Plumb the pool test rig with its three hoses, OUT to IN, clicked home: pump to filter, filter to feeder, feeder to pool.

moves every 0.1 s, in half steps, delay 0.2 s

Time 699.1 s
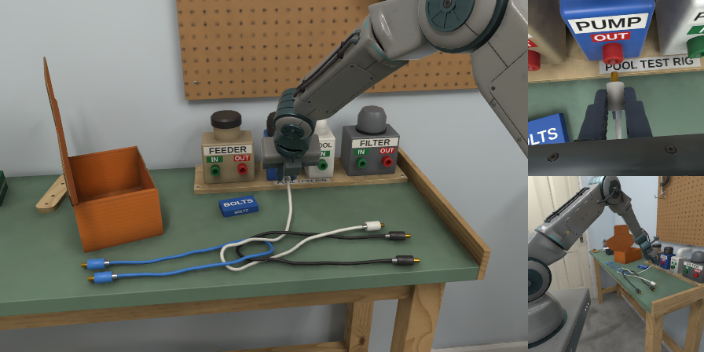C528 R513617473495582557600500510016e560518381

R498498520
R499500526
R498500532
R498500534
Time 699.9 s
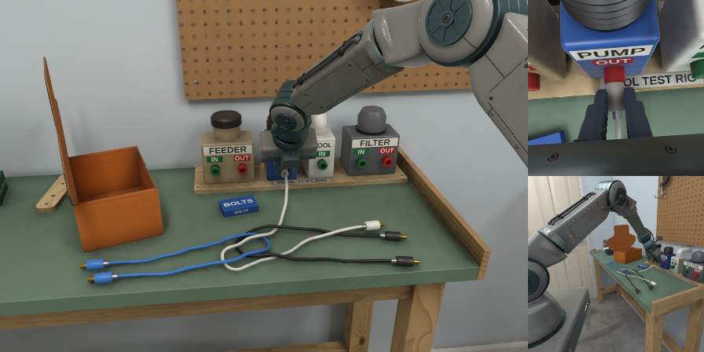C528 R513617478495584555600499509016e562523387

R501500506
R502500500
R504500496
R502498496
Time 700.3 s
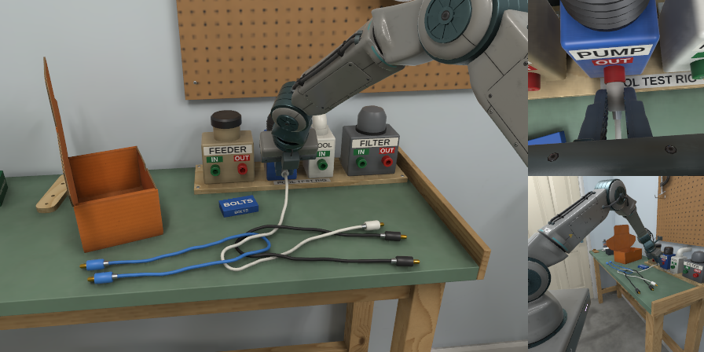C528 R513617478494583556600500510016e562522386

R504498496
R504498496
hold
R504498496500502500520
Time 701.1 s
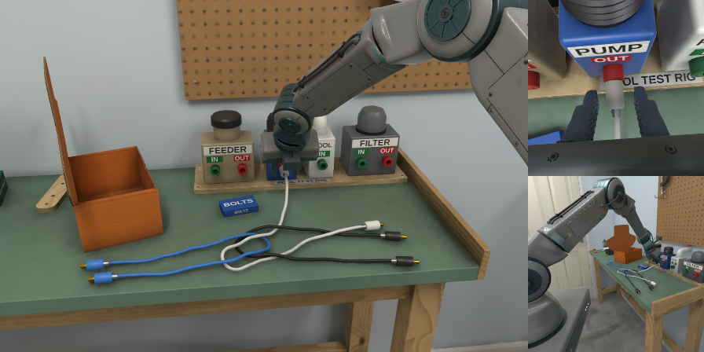C528 R513617478494582557600500509036e561521385

R510452465500514500500
R514462464500528500500
R518472464500534500500
R522478461500536500500e486478469
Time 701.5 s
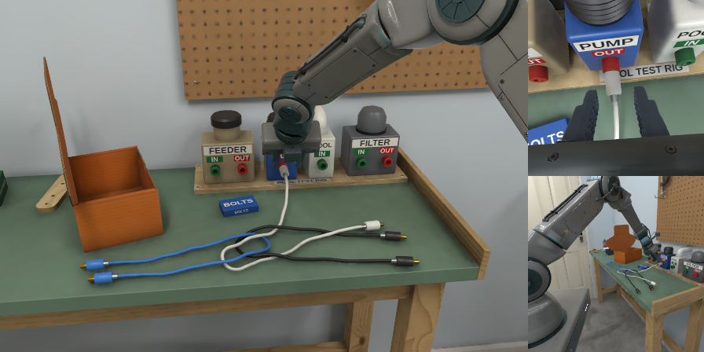C528 R514609472498582557600500503036e562515380

R528482461500538500500
R528488461498538500500
R527490459498538500500
R529494458500538500500
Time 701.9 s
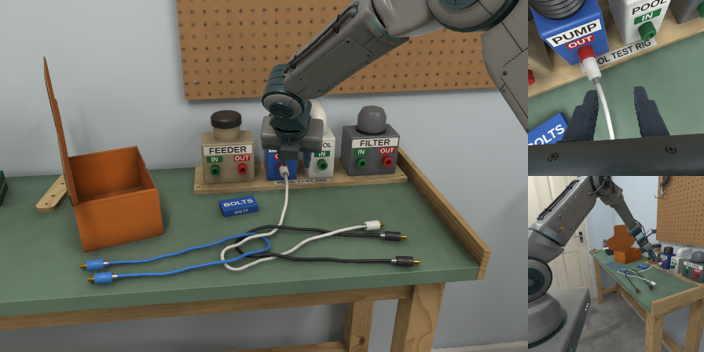C528 R519605464513582555597501476036e558510373

R531496458500536500500
R529498458500536500500
R531500458500538500500
R531502458498538500500
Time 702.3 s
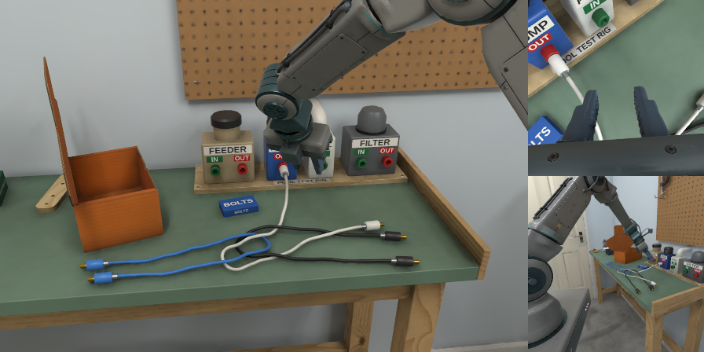C528 R525603455527583549587501451036e555508368

R534504460498536500500
R534508460500536500500
R534512462500536500500
R534514466500538500500
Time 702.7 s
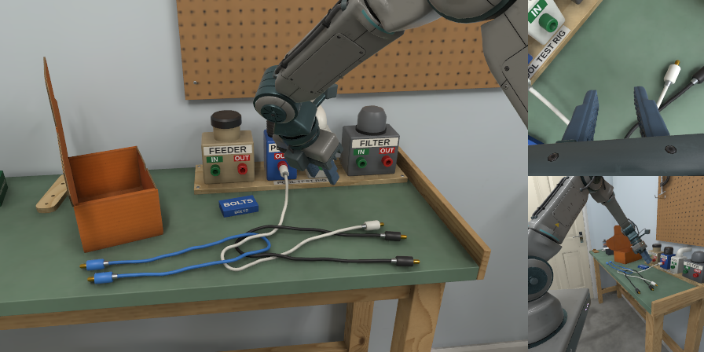C528 R531604447538583541573500431036e554506366

R537520470498538500500
R535526476498536500500
R534530484500536502500
R529532491500534502500
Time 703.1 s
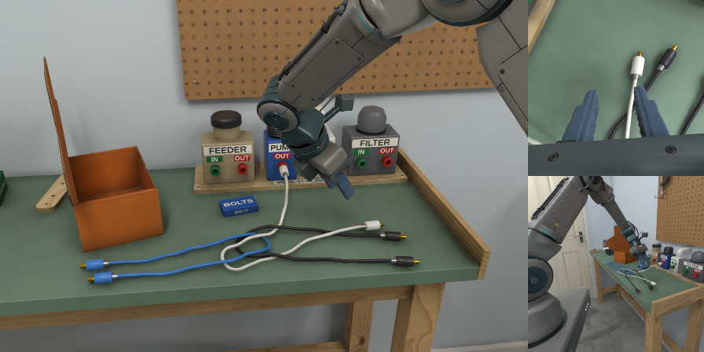C528 R539608439548583527548500413036e553507365

R524528495500524500500
R518522500498516500500
R510512499
R502504502500502500500
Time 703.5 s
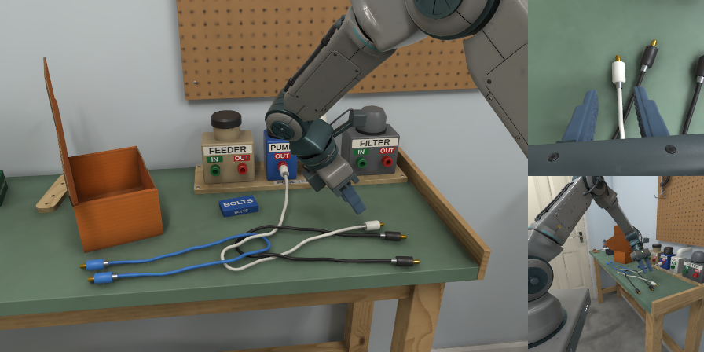C528 R545614437553583516529500404036e552510369

R500500500
hold
R502502502500500500487
R514518502
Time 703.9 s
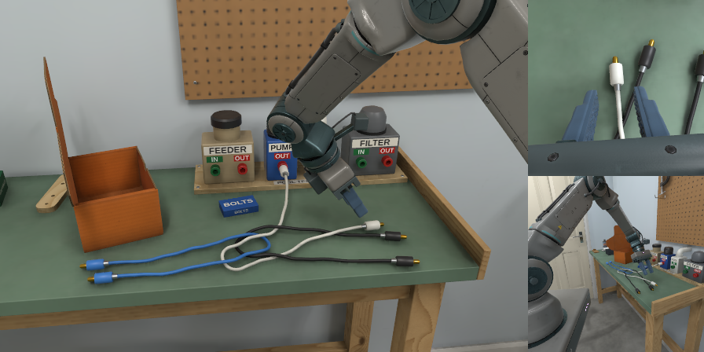C528 R546615437553584515527500404036e551511370

R527536505
R533544508
R531544508
R525536507
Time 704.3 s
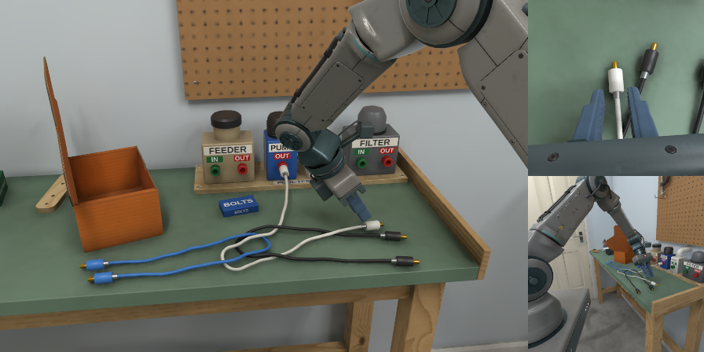C528 R549620438553583515527500404023e551513371

R519526504
R510514503
hold
R500500500
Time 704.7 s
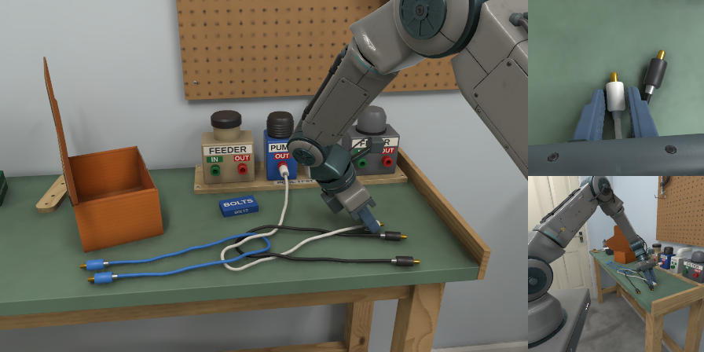C528 R554627439553584515526500404023e551516375

R500498498500498500477
hold
R500500500500500500500
hold
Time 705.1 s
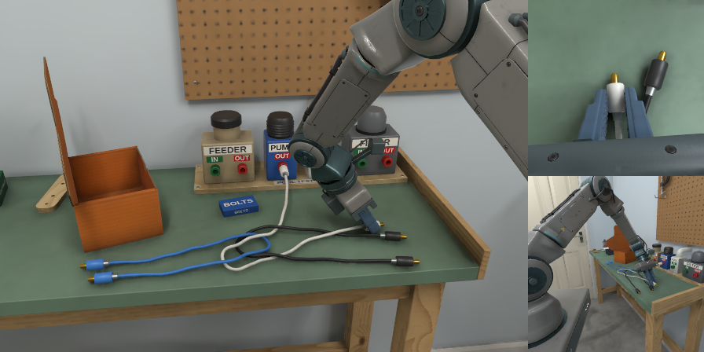C528 R554627439553584515527500404016e551516375

hold
hold
R500478500500498500500e513486494
R500456500500492500500
R500450504502482500500
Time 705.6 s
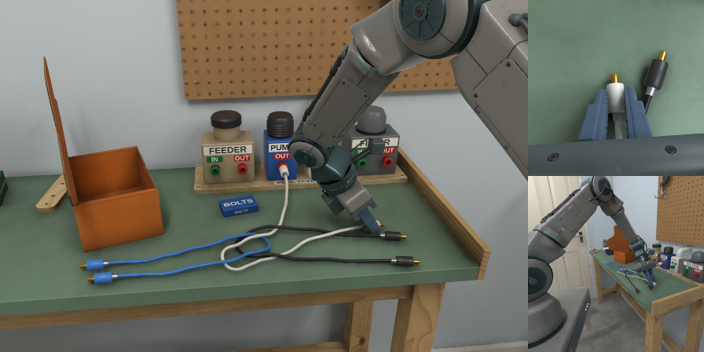C528 R554627439553584515527500404016e551516375

R501458508502472498500
R502462514502464498500
R504464520502462498500
R507466525502464498500
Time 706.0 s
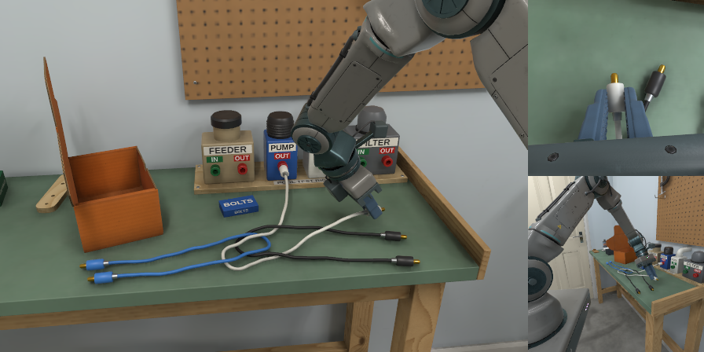C528 R554619440551583522539501408016e555510370

R507472529500464498500
R510476533500464500500
R512482535502464500500
R510486537502464500500
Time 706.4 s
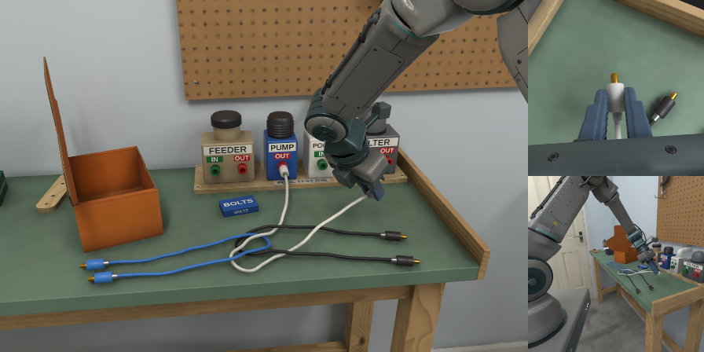C528 R555612445544582536563501422016e559504366

R511490539502464498500
R509492539502462498500
R509496539502462500500
R507500539502464500500
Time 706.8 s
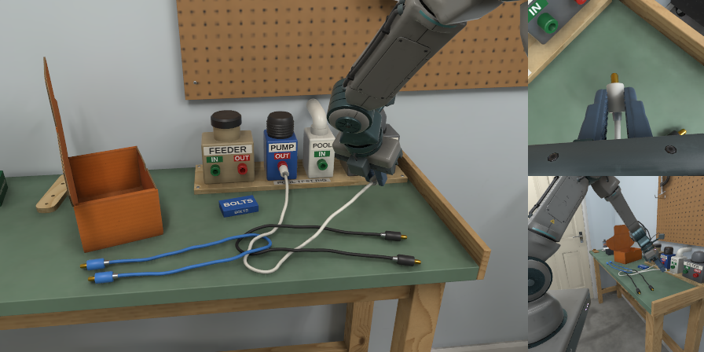C528 R558608453533581547581501441016e565501366

R507504539502464500500
R502510538502462498500
R502514536502462498500
R500518536502464500500
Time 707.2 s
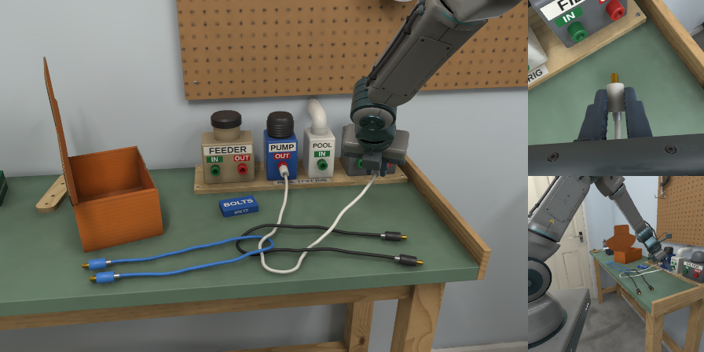C528 R559608462520581556594501465016e569501368

R498520534502464500500
R495522529502466500500
R495522523500470500500
R496520521500480500500
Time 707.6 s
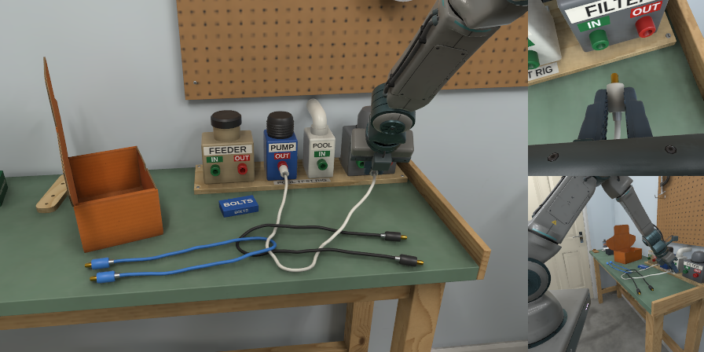C528 R559612470504580560600501492016e573504373

R500518518500488500500
R499512510
hold
hold
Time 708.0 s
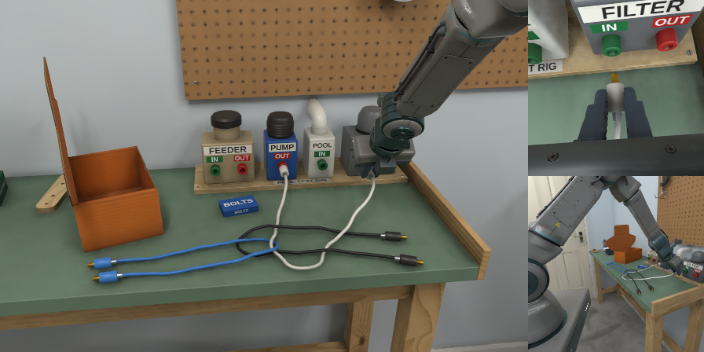C528 R558617474495579560600500508016e576508378

hold
R499498512
R497496523
R499498526
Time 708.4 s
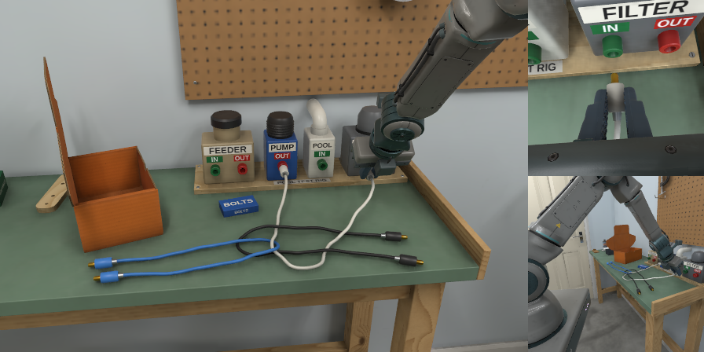C528 R558617475494579560600500509016e577508379

R499498524
R498500520
R499500522
R499500524
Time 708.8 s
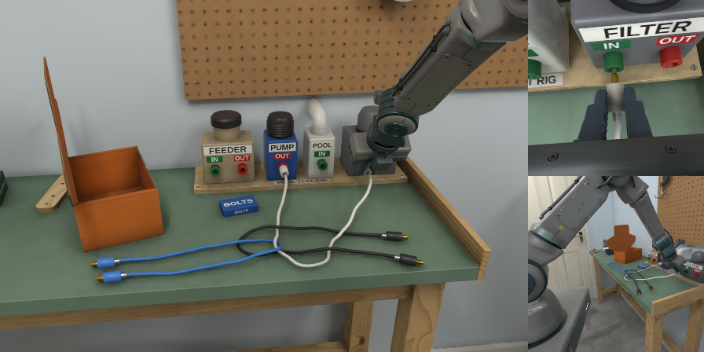C528 R558617479494580560600500509016e582510382

R498500534502498500500
R496500537
R497500543
hold
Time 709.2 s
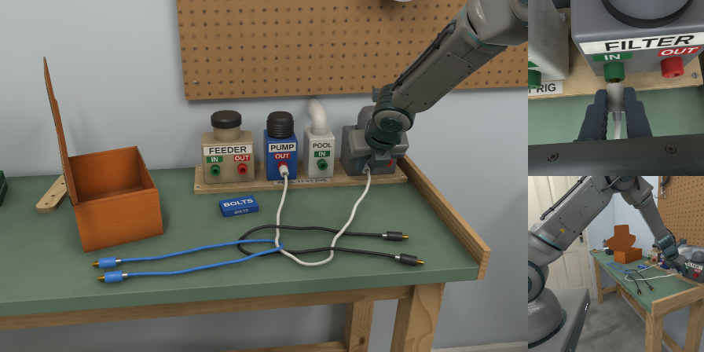C528 R558616482495580559600500509016e586513385

hold
R498500520
R499500506
R500500500
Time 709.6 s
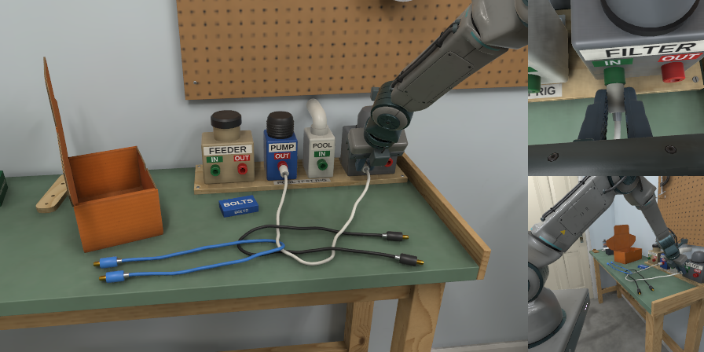C528 R557616483495581558600500509016e588514386

R500500496
R502500496
hold
hold
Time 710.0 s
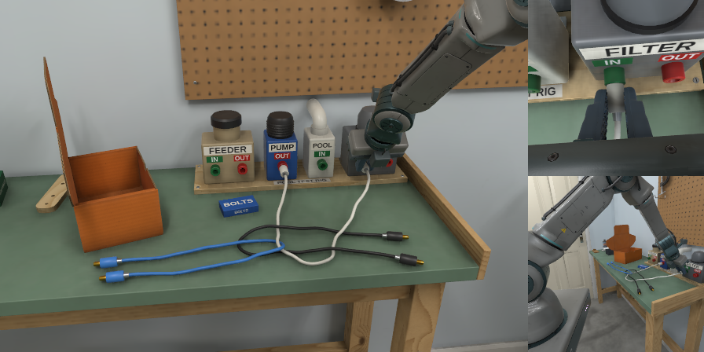C528 R558617483494580560600500509016e584513385

R502500500500500500520
R502496498
R502478486
R498460468500498500500
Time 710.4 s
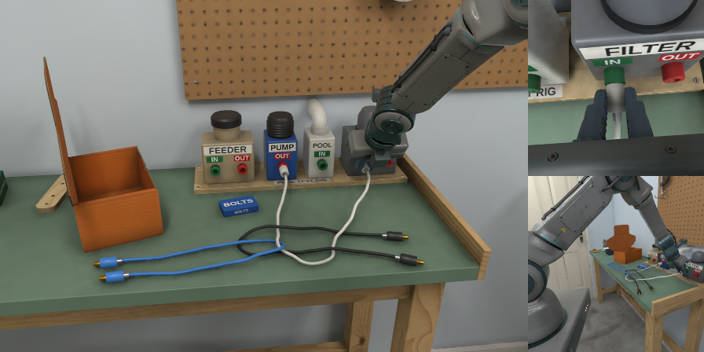C528 R558617483494579561600500509017e584513385

R480452448500486500500e523456459
R458454436500474498500e529458458
R436466435500466498500
R420478435498464500500
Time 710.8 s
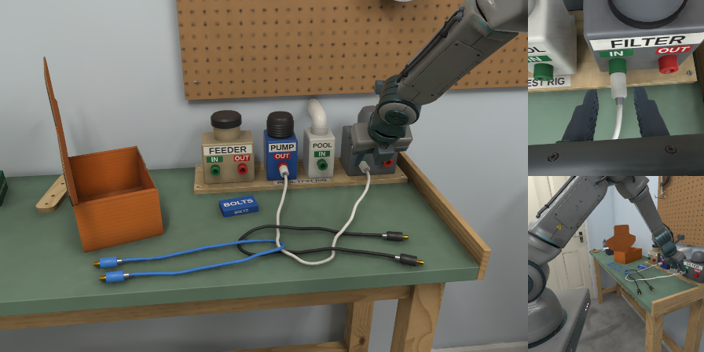C528 R556610477492579560599500513036e586506379

R414490438498464500500
R412496440500464500500
R409498442500462500500
R409500444498462500500
